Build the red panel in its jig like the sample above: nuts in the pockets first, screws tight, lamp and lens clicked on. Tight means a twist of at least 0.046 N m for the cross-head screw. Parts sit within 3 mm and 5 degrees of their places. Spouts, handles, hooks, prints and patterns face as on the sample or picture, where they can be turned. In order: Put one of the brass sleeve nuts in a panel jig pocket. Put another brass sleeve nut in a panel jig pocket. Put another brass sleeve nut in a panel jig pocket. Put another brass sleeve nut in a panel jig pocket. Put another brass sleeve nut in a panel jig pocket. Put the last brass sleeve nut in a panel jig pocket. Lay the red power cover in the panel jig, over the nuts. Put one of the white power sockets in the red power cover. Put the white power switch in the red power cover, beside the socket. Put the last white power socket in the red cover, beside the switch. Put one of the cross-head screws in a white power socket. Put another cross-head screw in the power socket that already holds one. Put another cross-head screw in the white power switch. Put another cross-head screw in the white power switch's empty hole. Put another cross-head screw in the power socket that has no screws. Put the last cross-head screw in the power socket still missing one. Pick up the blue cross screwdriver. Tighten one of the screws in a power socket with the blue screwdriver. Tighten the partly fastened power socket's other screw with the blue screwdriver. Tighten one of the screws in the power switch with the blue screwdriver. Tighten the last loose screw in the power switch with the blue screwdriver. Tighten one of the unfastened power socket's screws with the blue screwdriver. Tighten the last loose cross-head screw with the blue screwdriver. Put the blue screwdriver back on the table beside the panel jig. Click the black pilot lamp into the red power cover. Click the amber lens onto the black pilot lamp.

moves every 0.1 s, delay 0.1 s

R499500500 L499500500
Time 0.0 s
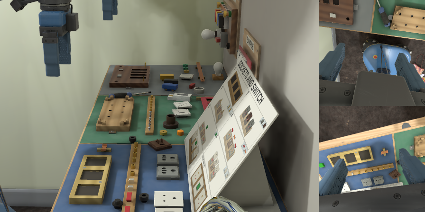C520 R448577511500600500503500600094e368538513 L463567630500600500496500400094e385533625

R497501504500501500500 L497500499497504497500
R495502511500503500500 L495499497493509493500
R492503523500505500500 L492499496489515489500
R488504536500508500500 L489499495485521485500
R485506544500510500500 L487498494484524482500
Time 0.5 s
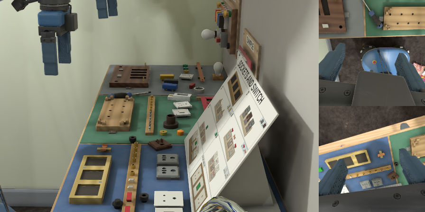C520 R445578519500600500509500600094e366538515 L461567628512598486478489403094e379535626

R485507546500511500500 L487497494484524480500
R485507546500511499500 L487497494485523479500
R485508546500511499500 L487497493485523478500
R486508545500511500500 L487496493486522477500
R486507544501510500500 L487495493487521475500
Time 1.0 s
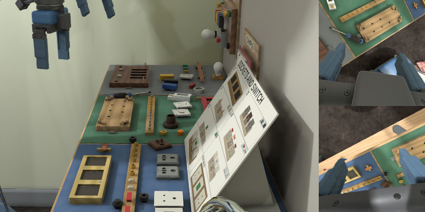C520 R437582544500600499530501595094e360539520 L454565624534579449432484429094e361540627

R488505537501508500500 L488496495489518477500
R491504525500506500500 L489497496491513482500
R496502513 L493498497494508489500
R498501504501501500500
hold
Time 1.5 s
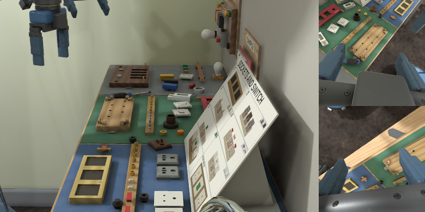C520 R432584559500600499541501591094e360539523 L449563622541557429414500450094e354541626

hold
hold
hold
hold
L497500500
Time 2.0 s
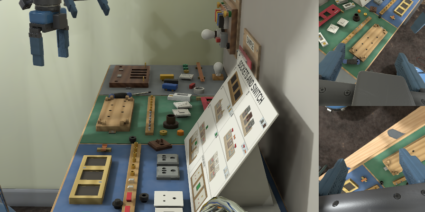C520 R432584558500600500541500591094e359539523 L449563622541557429414500450094e354541626

R498500500
hold
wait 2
B501501500
B505505501
B511509502
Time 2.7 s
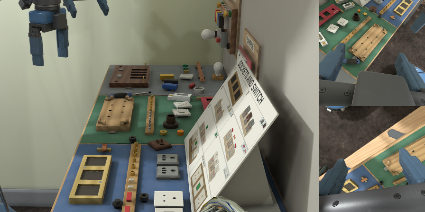C520 R432584559500600500541500591094e359539523 L449563622541557429414500450094e353541626

B517514502
B521518503
B524522504
B526525504
L502501501 B530527504
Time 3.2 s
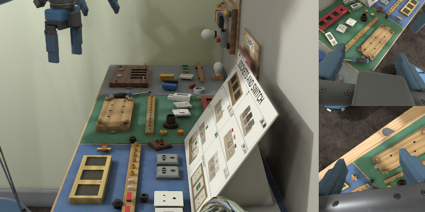C520 R441584568501600500540500592094e371539532 L458563631542557430414500449094e364541635

B534529505
B537530506
B537531506
B536531505
B535531505
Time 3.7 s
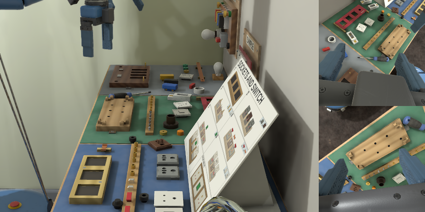C520 R461585586500600500538500593094e391539549 L477563650543557430415500447094e382541651

B533529505
B531527505
B528524505
B525521504
B521518503
